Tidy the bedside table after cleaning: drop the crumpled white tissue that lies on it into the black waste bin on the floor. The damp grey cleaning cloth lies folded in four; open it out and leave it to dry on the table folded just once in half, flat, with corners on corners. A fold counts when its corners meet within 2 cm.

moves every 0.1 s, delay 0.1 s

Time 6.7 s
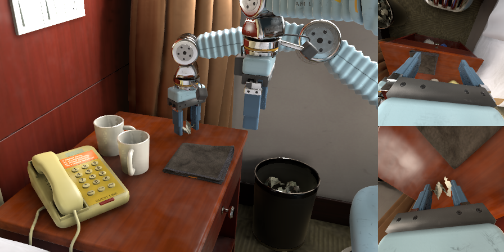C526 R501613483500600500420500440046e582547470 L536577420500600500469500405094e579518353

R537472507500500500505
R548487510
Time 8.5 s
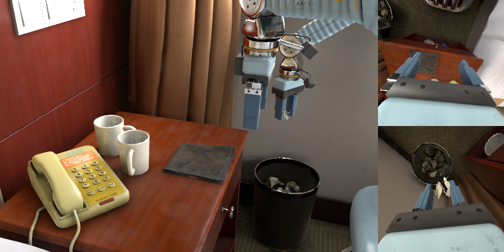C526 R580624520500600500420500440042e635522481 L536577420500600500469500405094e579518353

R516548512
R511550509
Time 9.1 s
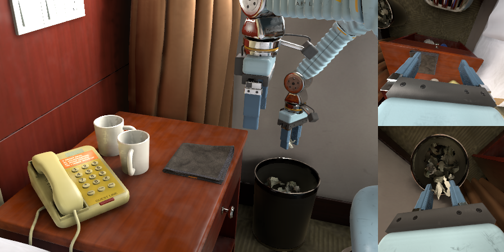C526 R589655527500600500420500440042e625533494 L536577420500600500469500405094e579518353

R502551502
R501548502
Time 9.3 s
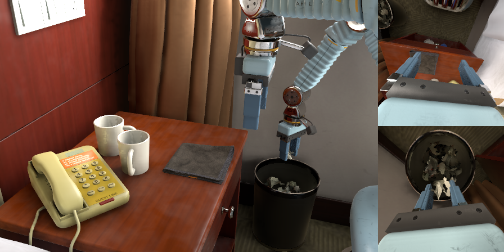C526 R589667528500600500420500440042e620539499 L536577420500600500469500405094e579518353

R501538501
R501525501501500500538
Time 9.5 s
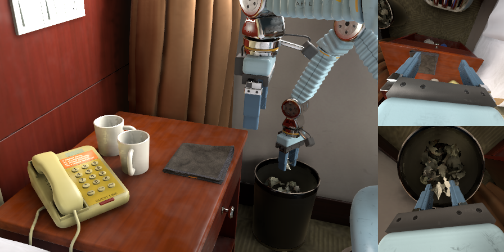C526 R590680528500600500420500440042e614550505 L536577420500600500469500405094e579518353

R500510501
R500502500
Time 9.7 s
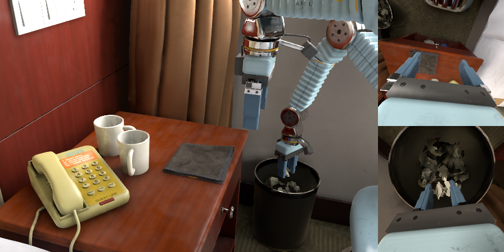C526 R590684529500600500420500440044e613551505 L536577420500600500469500405094e579518353

hold
hold
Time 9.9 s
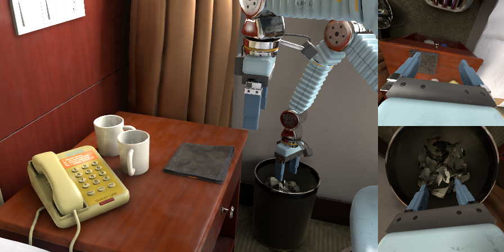C526 R590685529500600501420501440079e612552506 L536577420500600500469500405094e579518353

hold
hold
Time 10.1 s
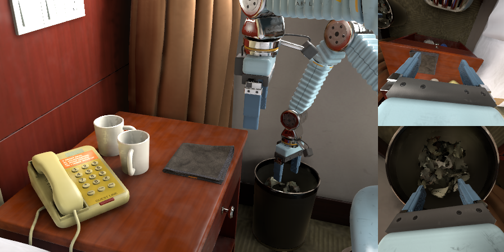C526 R590685529500600501420501440080e612552506 L536577420500600500469500405094e579518353

hold
R500496499 L501497500
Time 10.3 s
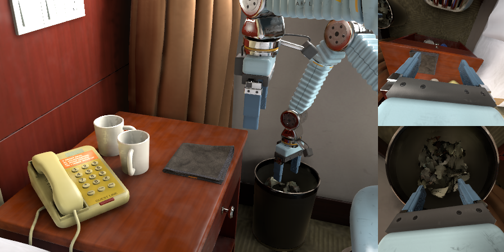C526 R590685529500600501420501440080e612552506 L536577420500600500469500405094e579518353

R500490499e502493501 L501491500e499492501
R500481500e501484502 L500482499e499483501
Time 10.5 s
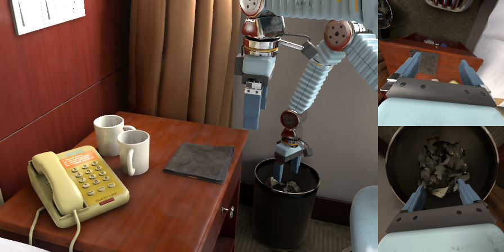C526 R590684529500600501420501440080e612552506 L536577420500600500469500405094e579518353

R500474500e501477501 L500474499e499477501
R501471500e501474499 L500471499e500477501
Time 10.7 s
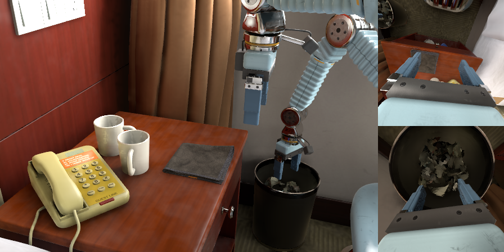C526 R590681529500600501420500440080e613548506 L536573421500600500469500405094e579515353

R501471500e501475499 L501472499e500478501
R500474499e501477499 L501475499e500479501
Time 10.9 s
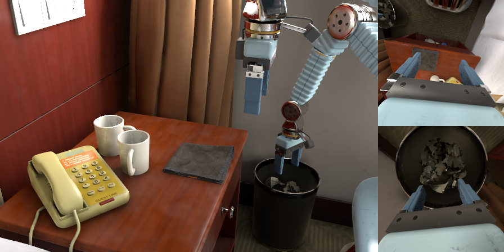C526 R590675529500600501420501440080e613543506 L536567421500600500469500405094e579510353

R500477499e500480500 L501477499e499479501
R501480499e498482501 L500480499e499479500
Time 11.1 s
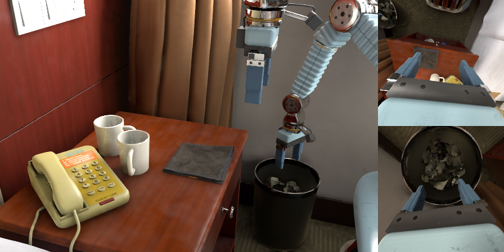C526 R590670529500600501420501440080e613538505 L536562420500600500469500405094e580505353

R501485500e497486503 L500485499e499480500
Re497494502
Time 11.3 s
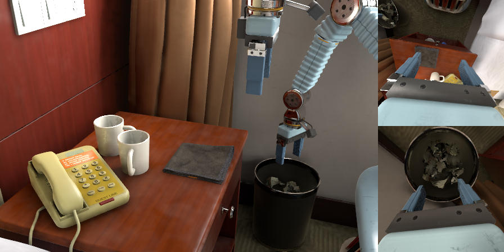C526 R590666529500600501420501440080e613534505 L536558420500600500469500405094e579501353

hold
hold
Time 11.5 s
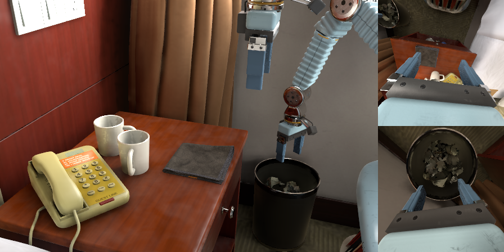C526 R590664529500600501420501440080e612532506 L536557420500600500469500405094e579498353

hold
hold
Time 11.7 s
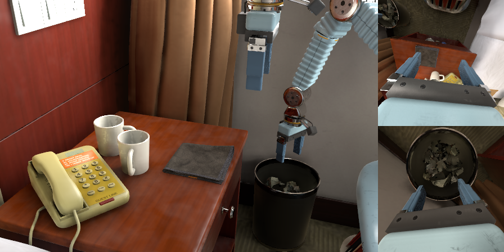C526 R590665529500600501420501440080e612532506 L536557420500600500469500405094e579498353

R500485499 L499507507500502500468
R500471499 L496518516500505500500
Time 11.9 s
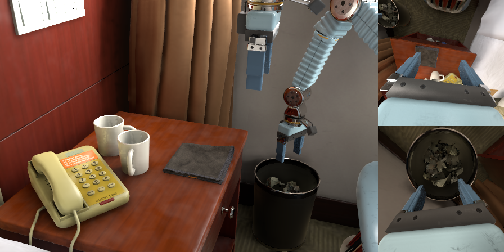C526 R590665529500600501420501440080e612532506 L536557420500600500469500405094e579498353

R500458500 L494529526500507500500
R500452500 L493535532501509500500
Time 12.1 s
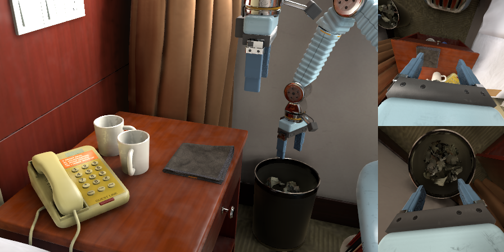C526 R590659529500600501420501440080e615528504 L536560424500600499466500406075e578499356

R500458500 L492537534501510501500
R500469499 L491538534501510501500
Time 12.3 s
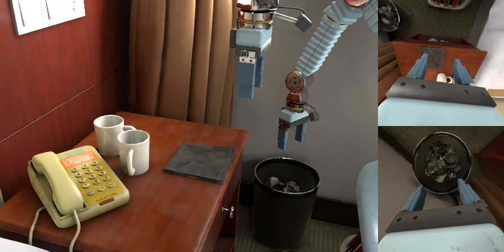C526 R590647529500600501420500440080e621519499 L533570432501600500458500409062e573504365

R501483499 L492539535501510500500
L491539536501510500500
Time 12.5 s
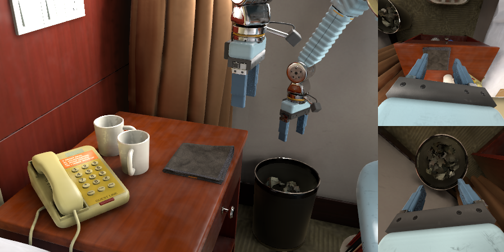C526 R590643529500600501420500440080e622517498 L532576438500600499454500411062e571506368

L492538535501509501500
R500499500 L492539534501508501500
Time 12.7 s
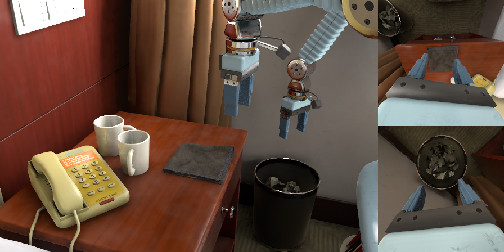C526 R590642529500600501420501440080e622516497 L530586447501600500446500416062e566514379

L493542530501510501500
L494543524501511501500
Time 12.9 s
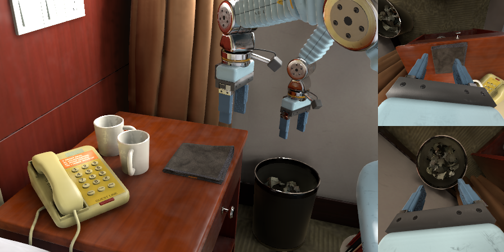C526 R590642529500600501420501440080e622517497 L528593452500600500442500418062e565518383

L497536514501509500500
L499527505501506500500
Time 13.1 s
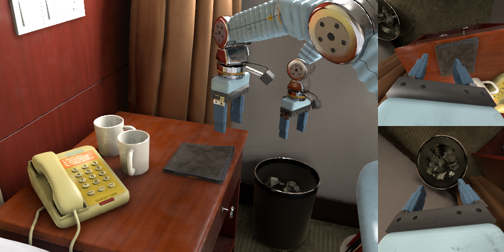C526 R590642529500600501420501440080e622517497 L527602458500600500436500423062e562524388

L500514500501503501500
hold
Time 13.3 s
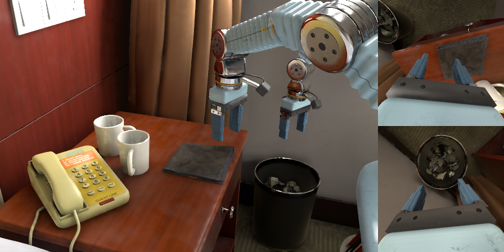C526 R590642529500600501420501440080e622517497 L527608459501600500433500426062e561527390

hold
hold
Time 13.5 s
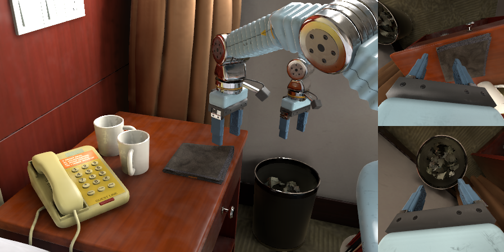C526 R590642529500600501420501440080e622517497 L527610459500600500432500427062e561527390

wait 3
L501497499
hold
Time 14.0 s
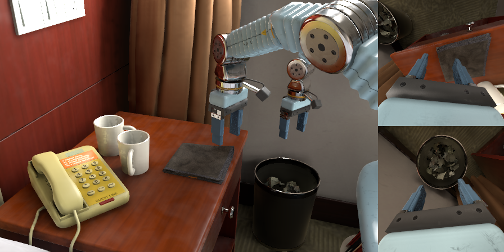C526 R590642529500600501420501440080e622517497 L527610459500600500432500427062e561527390

hold
L500498499
hold
L500499499
L500501499
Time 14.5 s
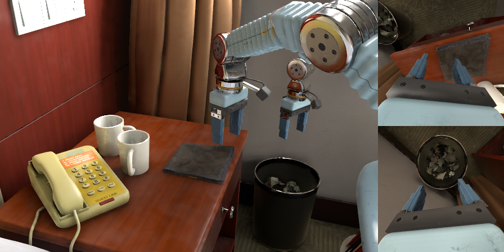C526 R590642529500600501420501440080e622517497 L527609459500600500432500427062e561527390

L501503499
L501504498500501500500
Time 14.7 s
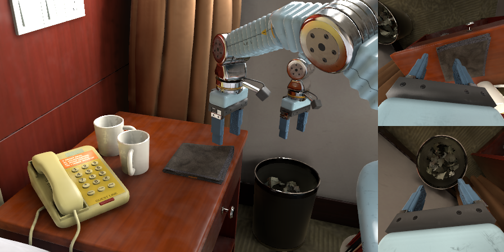C526 R590642529500600501420501440080e622517497 L527610459500600500432500427062e561527390

L500504498
L500505499
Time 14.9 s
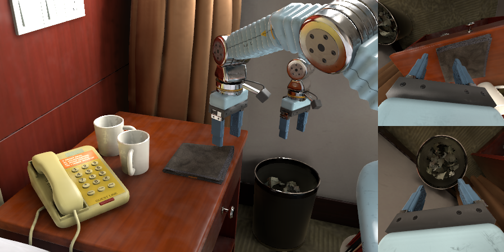C526 R590642529500600501420501440080e622517497 L527611459500600500432500427062e561527390

L501505499
L501505499
